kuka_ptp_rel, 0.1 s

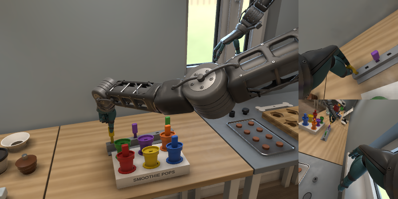R joints 2 139 -39 138 37 4 70, 355 -380 293, 0 0 -100, 91 42 0, 96, tips 15 -12 123, 21 106 124, 4 106 125, -13 107 122. L joints 57 17 -53 41 73 -50 -39, 717 166 110, 1 1 -100, -70 71 0, 0, tips 15 -35 124, 16 -58 126, 7 -44 71, -10 -40 63. Torso joints 523. Base. Camera 235 801 568, 40 -83 -40, -91 -42 -4

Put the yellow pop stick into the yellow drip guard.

R: PTP_REL {A1 0.03, A2 -0.02, A3 -0.10, A4 0.01, A5 -0.04, A6 0.00, A7 -0.05}
L: PTP_REL {A1 0.71, A2 2.34, A3 -0.37, A4 4.76, A5 -0.67, A6 -2.03, A7 3.45}
L: GRIP(0.0)
